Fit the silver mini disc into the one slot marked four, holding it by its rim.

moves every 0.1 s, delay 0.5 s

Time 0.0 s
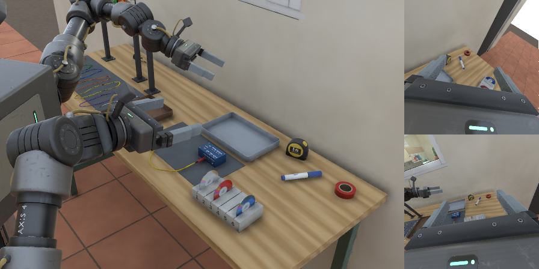C535 R490608422574516565565505424110e444625322 L513632525588536470471491405110e406604590

hold
L499506492502502502500
L498515479504505505500
L497525465507509508500
L497533457508511510500
L497535457509512511500
L496534463508510510500
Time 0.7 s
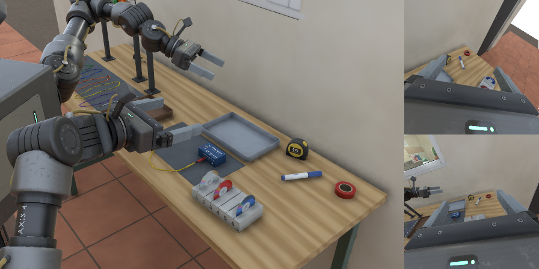C535 R490608422574516565565505424110e444625322 L513633524588537470471491405110e407604590

L496533468507509510500e574573478
L496537468508510510500e568562469
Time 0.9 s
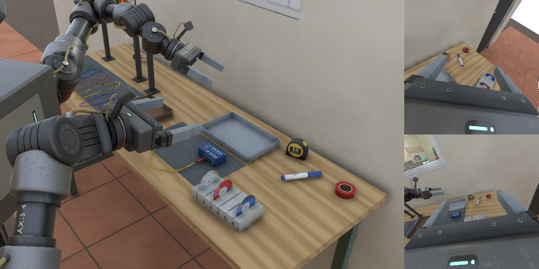C535 R490608422574516565565505424110e444625322 L512638518584543467466494406110e414605589

L496541463510512511500e561539466
L495547462511513512500e550521467
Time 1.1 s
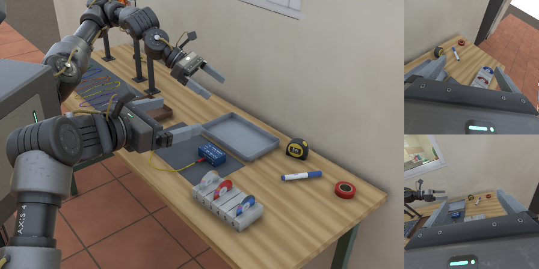C535 R490608422574516565565505424110e444625322 L512645509577551463458497409110e426611588

L495550467511513512500e537511473
L495553474510512512500e526507480
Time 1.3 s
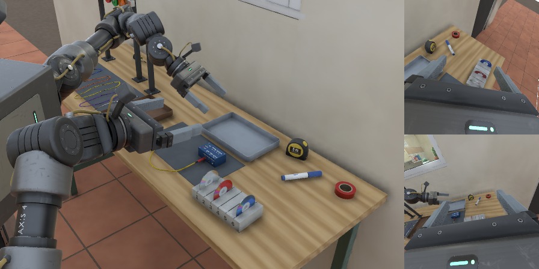C535 R490608422574516565565505424110e444625322 L511652502571558461453498412110e440626585

L495553481509512511500e519506483
L495546489508510510500e514504487
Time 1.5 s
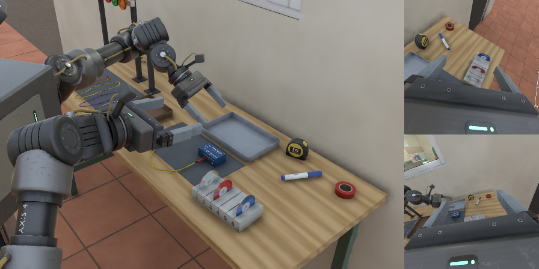C535 R490608422574516565565505424110e444625322 L510660496563565459446499416110e452634578

L497534496506508507500e507502493
L498519498503504504500e503498498
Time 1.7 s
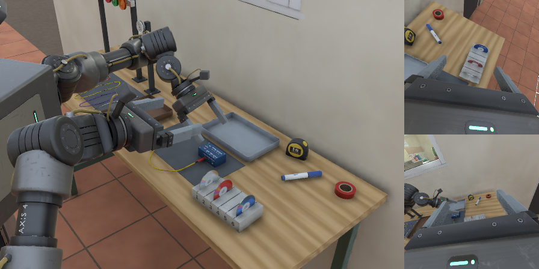C535 R491608421574516565565505424110e444625322 L509670488554574459438501421110e461637572

L499508500e500496501
Le500495500
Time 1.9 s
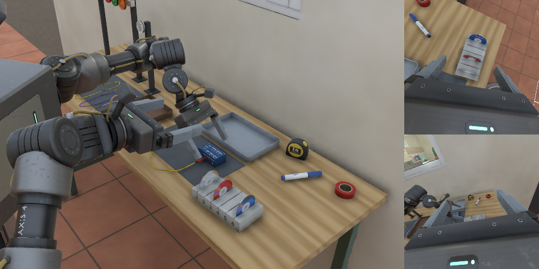C535 R490608421574516565565505424110e444625322 L508681484544580460432501427110e465638569

L500500500500500500500
hold
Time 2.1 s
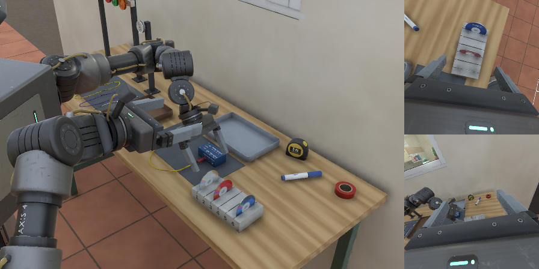C535 R491608422574516565565505424110e444625322 L508688483537584461428500431110e467639567

hold
hold
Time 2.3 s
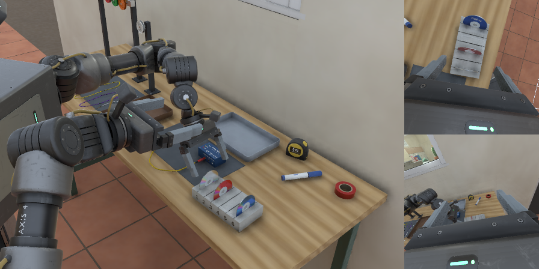C535 R491608422574516565565505424110e444625322 L508690483536585461427500432110e467638567

hold
L500514505500500500496
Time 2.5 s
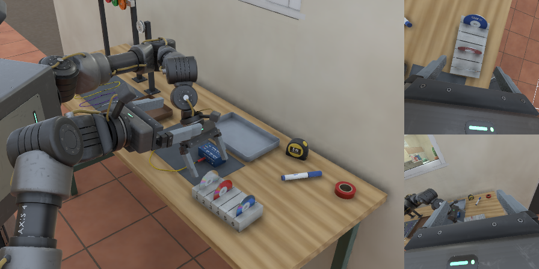C535 R490608422574516565565505424110e444625322 L508690483536585462427500432110e467637567

L500527508
L500535508
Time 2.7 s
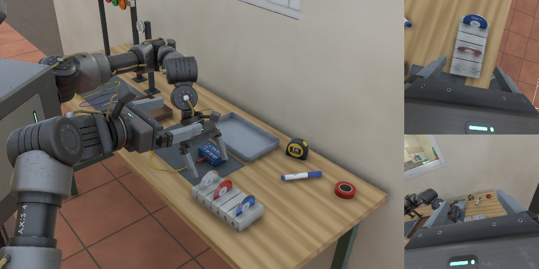C535 R491608422574516565565505424110e444625322 L508690483536585461427500432110e467638567

L500532504500500500496
L500527501
L499520500500500499496
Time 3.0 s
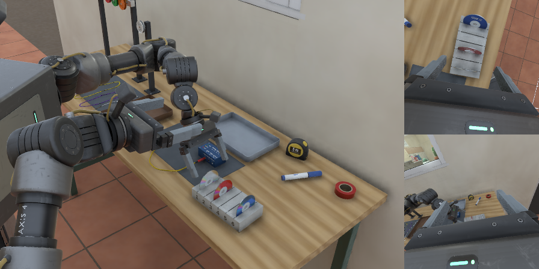C535 R490608422574516565565505424110e444625322 L508692483536585461427500432110e466638567

L499511500
L500503501500500500496
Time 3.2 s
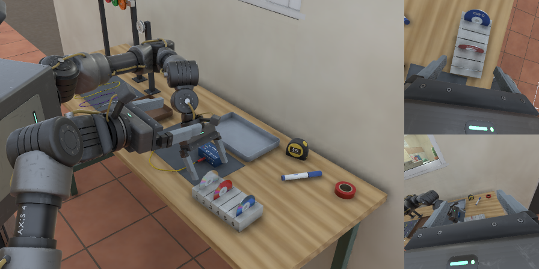C535 R490608422574516565565505424110e444625322 L508697484535585462427500432106e464641569

L500500500
L500499499500500500496
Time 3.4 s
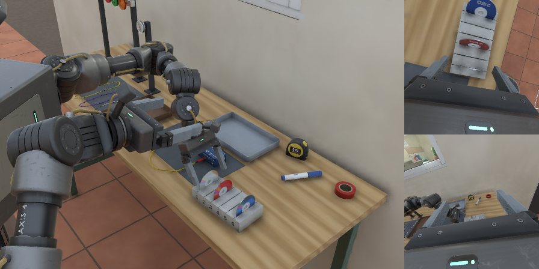C535 R490608422574516565565505424110e444625322 L508704485535585462427500432102e463643569

hold
L500500500500500500496
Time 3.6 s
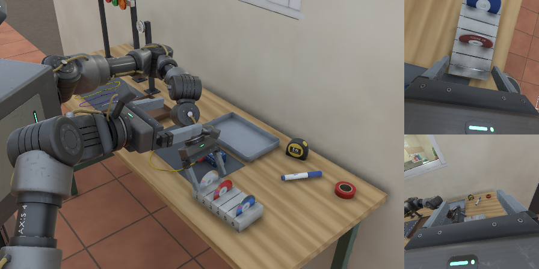C535 R491608422574516565565505424110e444625322 L508707485536585462427500432098e462645570

hold
L500500500500500500496
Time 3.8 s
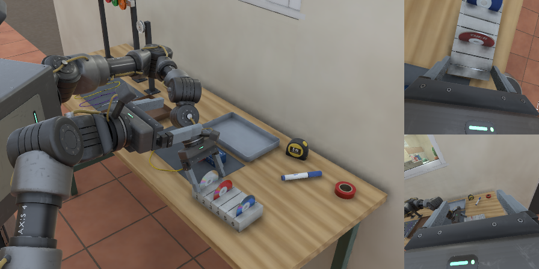C535 R490608422574516565565505424110e444625322 L508707485536585462427500432094e462645569

hold
L500499500500500500496
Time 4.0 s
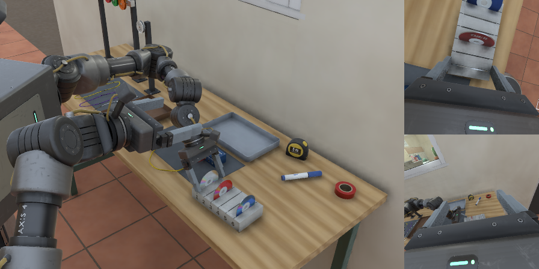C535 R490608422574516565565505424110e444625322 L508707485536585462427500432090e462645569

hold
L499500500500500500496
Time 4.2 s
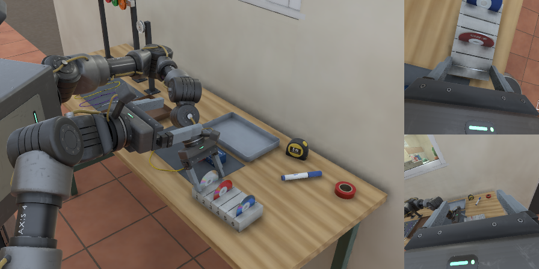C535 R490608422574516565565505424110e444625322 L508708485536585462427500432086e462645569

hold
hold
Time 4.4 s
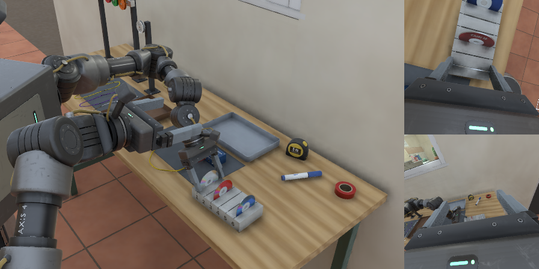C535 R490608422574516565565505424110e444625322 L508708485536585462427500432082e462645569

hold
L500497500
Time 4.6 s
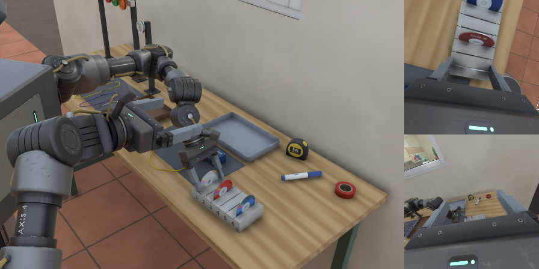C535 R490608422574516565565505424110e444625322 L508707485536585462427500432080e462645569

L500495500
L500490500
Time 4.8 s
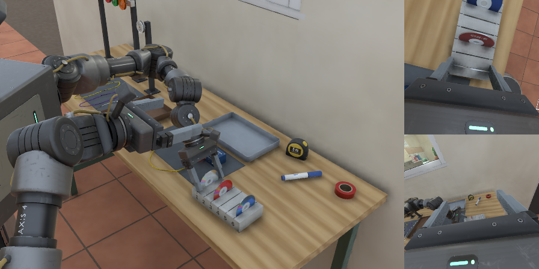C535 R490608422574516565565505424110e444625322 L508707485536585462427500432079e462645569

L500487500
L500481500
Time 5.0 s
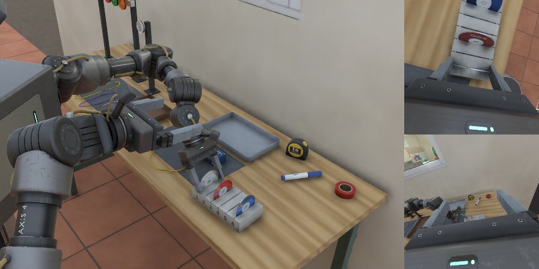C535 R490608422574516565565505424110e444625322 L508708485536585462427500432079e462645569

L500476500e504487499
L501469500e505483499
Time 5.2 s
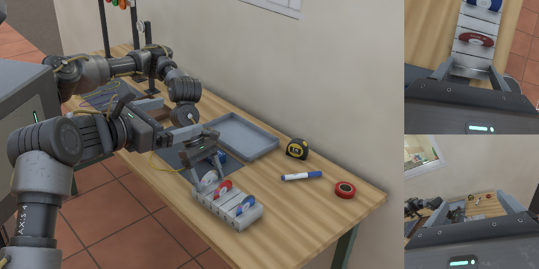C535 R490608422574516565565505424110e444625322 L508707485536585462427500432079e463644569

L501464498
L506464493
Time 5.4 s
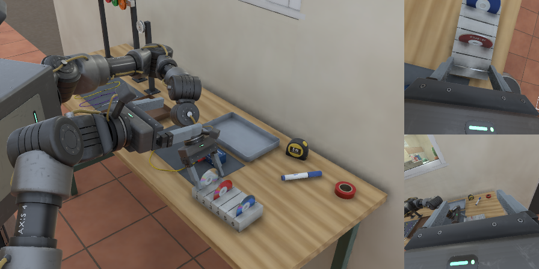C535 R490608422574516565565505424110e444625322 L508704485536585462427500432079e463643569

L511469487e518483486
L517480481e521481483
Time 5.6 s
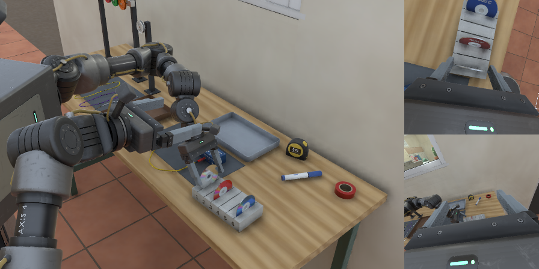C535 R490608422574516565565505424110e444625322 L508700485536585462427500432079e463641569

L522489476e523486479
L524497474
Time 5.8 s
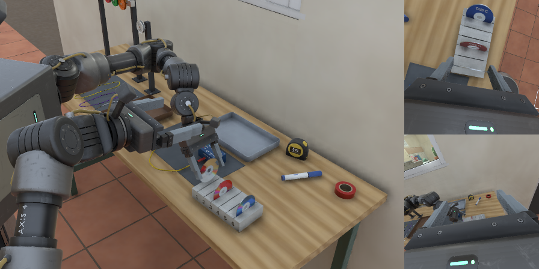C535 R490608422574516565565505424110e444625322 L508693485536585461427500432079e465637569

L523504475
L520514478
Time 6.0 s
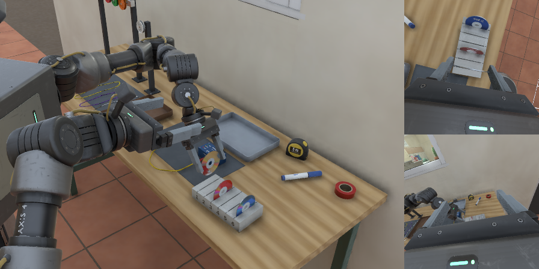C535 R490608422574516565565505424110e444625322 L510686483536585461427500432079e468635566

L515521483
L509526491
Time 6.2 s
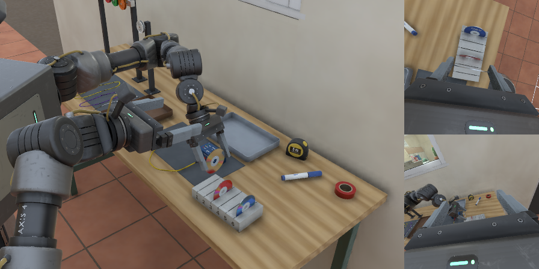C535 R490608422574516565565505424110e444625322 L514684478535585462427500432079e473631562

L504526496
L501523500
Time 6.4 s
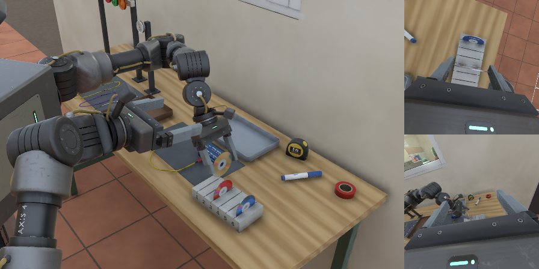C535 R490608422574516565565505424110e444625322 L519684473535585462427500432079e477632557

L499517500
L499510500
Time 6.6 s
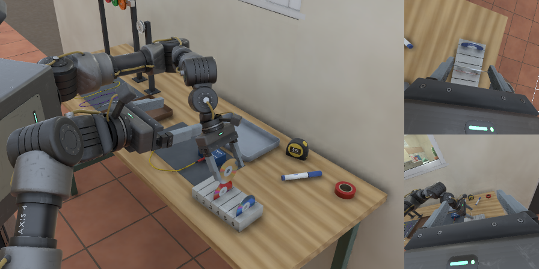C535 R490608422574516565565505424110e444625322 L522688469535585462427500432079e480634553

L500505500
hold
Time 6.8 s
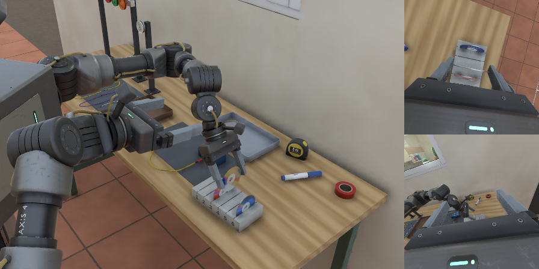C535 R490608422574516565565505424110e444625322 L523695468535585462427500432079e480637552

hold
hold
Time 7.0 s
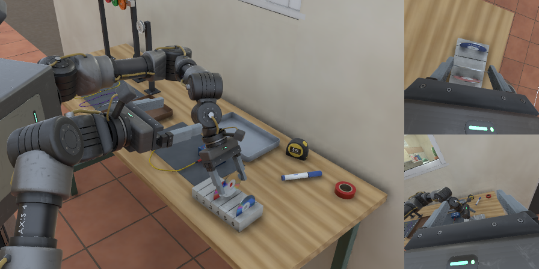C535 R490608422574516565565505424110e444625322 L523697468536585462427500432079e479639553

L499501500
L499502501
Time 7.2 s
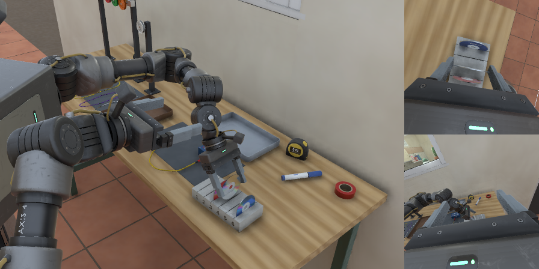C535 R490608422574516565565505424110e444625322 L523699468536585462427500432079e479640553

L499503501
L500503501
L500503500
L500503500
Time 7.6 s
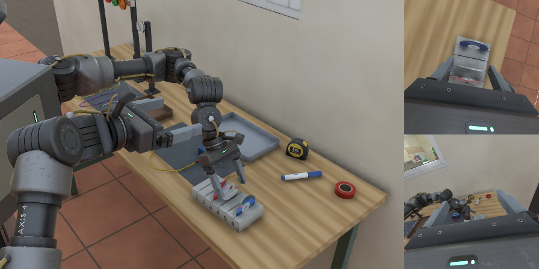C535 R490608422574516565565505424110e444625322 L523699468536585462427500432079e479640553

L500503500
L500503500
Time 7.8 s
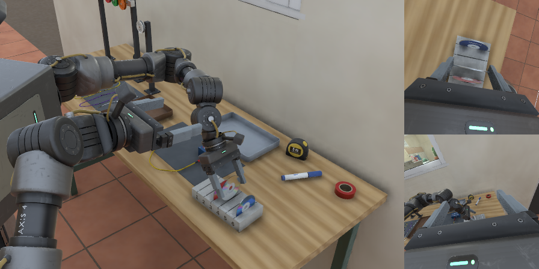C535 R490608422574516565565505424110e444625322 L523699469536585462427500432079e479641553

L499504500
L499504500
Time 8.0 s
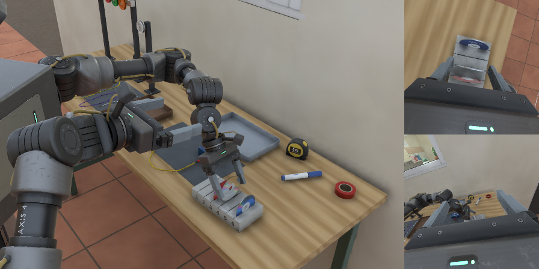C535 R490608422574516565565505424110e444625322 L523700469536585462427500432079e479641553

L500505499
L500505500
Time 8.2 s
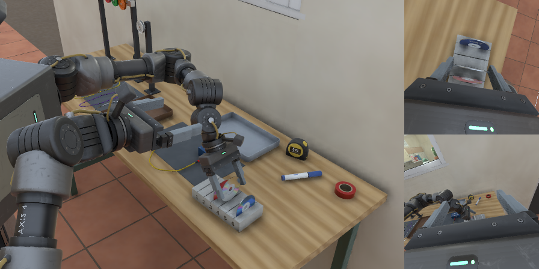C535 R490608422574516565565505424110e444625322 L523701469536585462427500432079e479641553

L500505500
L500505500
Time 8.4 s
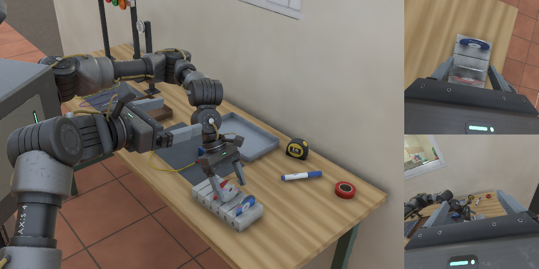C535 R490608422574516565565505424110e444625322 L523701469536585462427500432079e479642553

L500505499
L500505499
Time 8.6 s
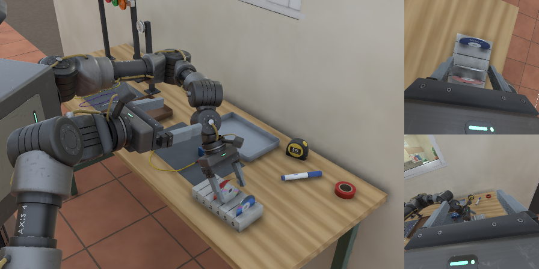C535 R490608422574516565565505424110e444625322 L523702469536585462427500432079e479642553

L500505500
L500505500
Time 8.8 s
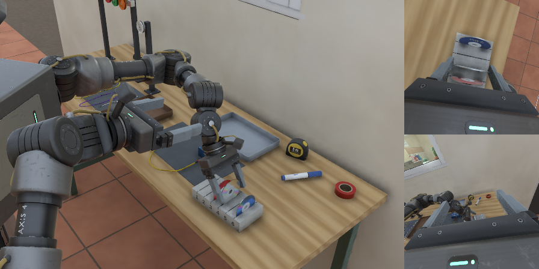C535 R490608422574516565565505424110e444625322 L523703469536585462427500432079e478643553

L500505500
L500505500
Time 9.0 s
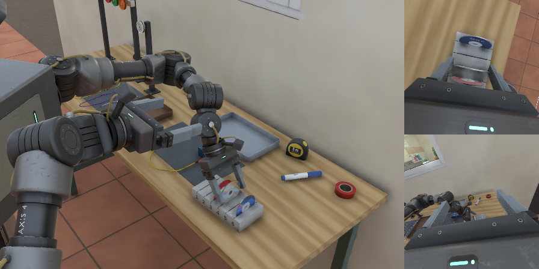C535 R490608422574516565565505424110e444625322 L523704469536585462427500432079e478643553

L500504500
hold
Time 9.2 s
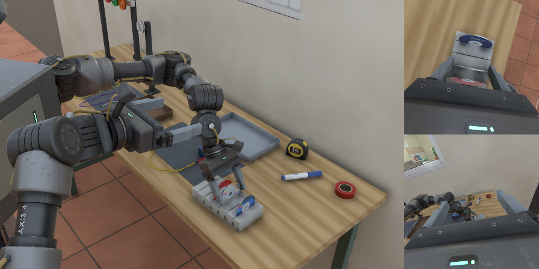C535 R490608422574516565565505424110e444625322 L523705469536585462427500432079e478644553

hold
L500501500500500500513
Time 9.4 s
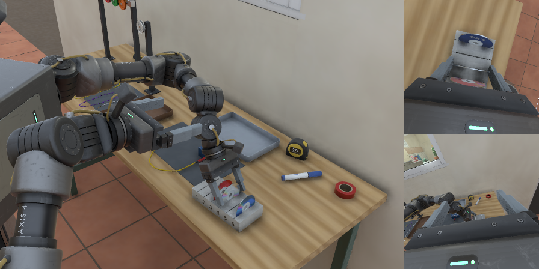C535 R490608422574516565565505424110e444625322 L523706469536585462427500432079e478645553

hold
hold
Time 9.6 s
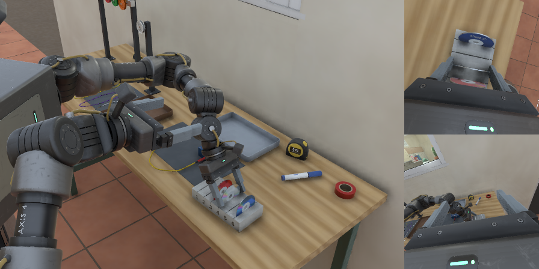C535 R490608422574516565565505424110e444625322 L523708469536585462427500432079e478645553

hold
hold
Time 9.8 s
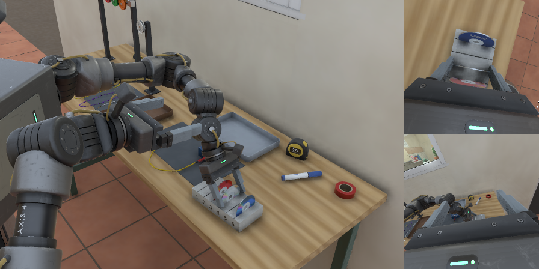C535 R490608422574516565565505424110e444625322 L523708469536585462427500432079e478645553

hold
L500495500500500500518
L500487500
